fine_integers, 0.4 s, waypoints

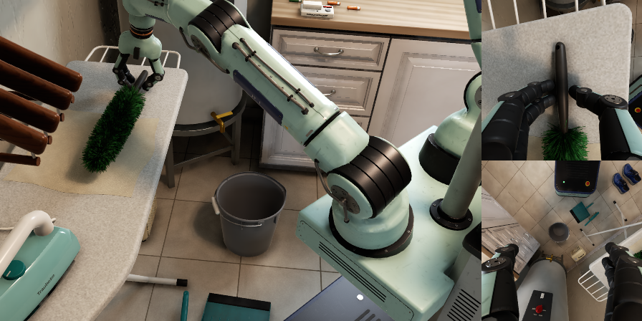R 605 -134 1197, 0 0 -100, 0 100 0, 152, tips 0 -92 177, 15 90 178, -15 90 178. L 837 245 910, 21 2 -98, -71 -68 -17, 24, tips 0 24 177, 15 -23 178, -15 -23 178. Camera -305 878 1752, 55 -51 -66, -65 -76 4
60472,-13385,119700,-9,-31415,-15,15230,0,-9175,17672,1517,9012,17823,-1517,9012,17823,83703,24462,90965,-27714,12090,-2896,2443,0,2429,17696,1517,-2264,17835,-1517,-2264,17835

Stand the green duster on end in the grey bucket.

60461,-13414,119711,-10,-31414,-17,15230,0,-9174,17672,1517,9011,17824,-1517,9012,17824,83792,24486,90772,-27691,12080,-2937,412,0,1504,17435,1517,-1460,17617,-1517,-1521,17633
